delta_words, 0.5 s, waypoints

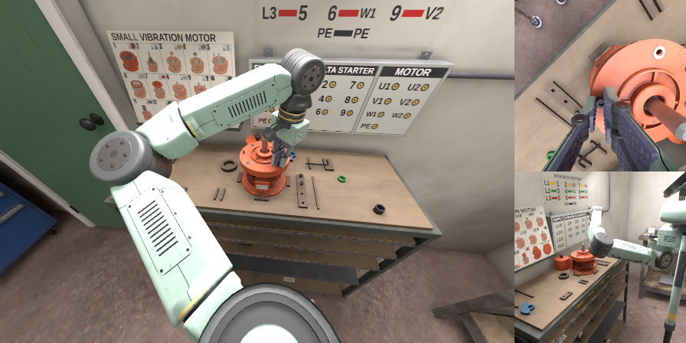R 71 334 405, -7 99 8, -66 -11 74, 9. Base. Head 9 43. Camera 495, 0 68 73, 100 0 0

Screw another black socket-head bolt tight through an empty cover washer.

R down 1 away 1 tipaway 5 ccw 61 tipright 5 open 7
